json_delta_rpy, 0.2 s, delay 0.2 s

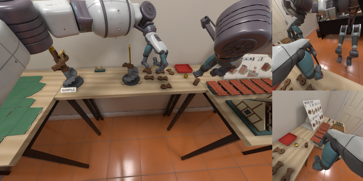R 578 -342 163, 31 6 -95, 12 -99 -2, 27, tips 24 25 133, 25 91 135, 9 55 93. L 661 -114 146, -25 15 -96, 72 69 -8, 26, tips 24 -26 134, 25 -91 135, 9 -54 93. Base. Camera 257 -5 430, 68 -4 -73, -6 -100 0

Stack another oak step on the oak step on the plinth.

{"left": {"position": {"x": -8.5, "y": -7.2, "z": 2.0}, "rotation": {"roll": 0.4, "pitch": 0.0, "yaw": 8.3}}}
